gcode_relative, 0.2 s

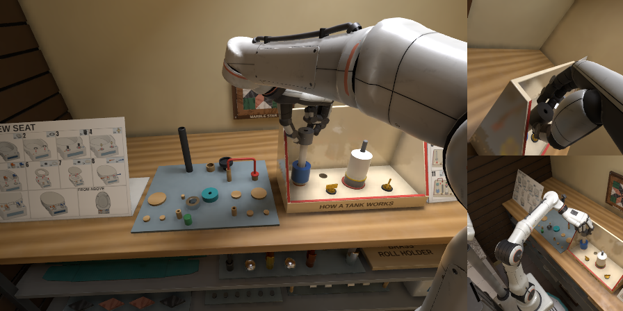R 570 21 217, 10 -23 -97, 42 -87 25, 36, tips 20 38 176, 34 96 178, 9 96 178, -15 61 80, -31 59 72. Base. Camera -14 215 531, 84 1 -54, -2 -100 -5

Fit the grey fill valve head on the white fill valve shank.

G91 G1 X0.0 Y0.4 Z0.0 A0.4 B-0.5 C8.7 S37.7
M100 (thumb) -2.0 -6.1 1.0
M100 (index) 1.0 4.0 1.0
M100 (middle) 0.0 4.0 1.0
M100 (little) -0.7 0.0 1.1
